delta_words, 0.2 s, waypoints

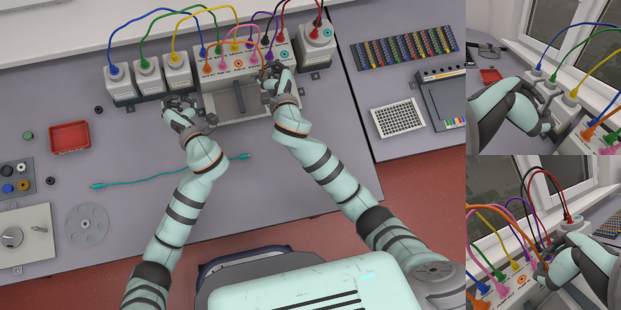R 71 929 463, -68 44 59, 67 4 74, 0, tips 15 31 90, 16 46 91, 6 38 53. L -117 928 391, 16 44 88, 99 -3 -17, 5, tips 14 -27 91, 15 -53 92, 5 -37 63. Base. Camera 1801, 0 97 26, 100 0 0

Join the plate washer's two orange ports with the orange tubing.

R right 11 away 2 tipaway 0t501504498i501496498m500500500 L left 1 tipaway 0 open 1t500500500i500501500m500501499 B500512500
